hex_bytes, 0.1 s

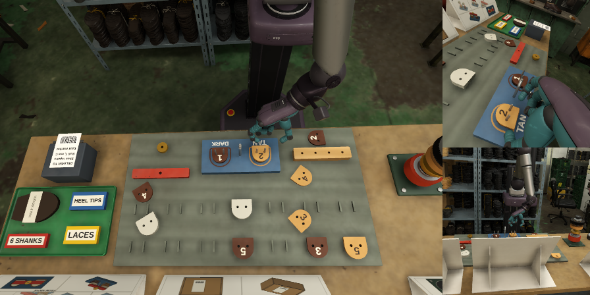R 93 674 303, -2 94 -35, -100 -1 2, 36, tips 16 12 113, 15 82 113, 6 44 74, -10 40 65, -22 39 59. Base. Camera 1634, -6 92 39, 100 7 0

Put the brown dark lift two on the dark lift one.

79870A8477FF77C7F09EB800800800800800800800800800800800800800800800800800800
